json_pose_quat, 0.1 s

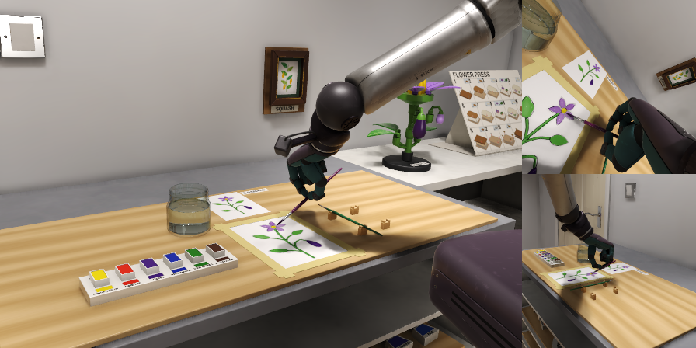R 529 193 53, 11 -26 -96, 94 33 1, 0, tips 17 37 106, 19 53 109, 7 44 65, -10 42 58, -21 40 53. Base. Camera -306 469 359, 94 -20 -28, -19 -98 4
{"arm": {"position": [0.529, 0.193, 0.053], "rotation": [0.121, 0.572, 0.808, -0.077], "gripper": 0.000, "thumb": [0.017, 0.037, 0.106], "index": [0.019, 0.053, 0.109], "middle": [0.007, 0.044, 0.065], "ring": [-0.010, 0.042, 0.058], "little": [-0.021, 0.040, 0.053]}, "base": [0.000, 0.000, 0.000]}

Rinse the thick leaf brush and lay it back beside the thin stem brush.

{"arm": {"position": [0.530, 0.192, 0.047], "gripper": 0.001, "thumb": [0.018, 0.040, 0.105], "index": [0.020, 0.049, 0.106], "middle": [0.006, 0.044, 0.065], "ring": [-0.011, 0.043, 0.057], "little": [-0.020, 0.040, 0.054]}}
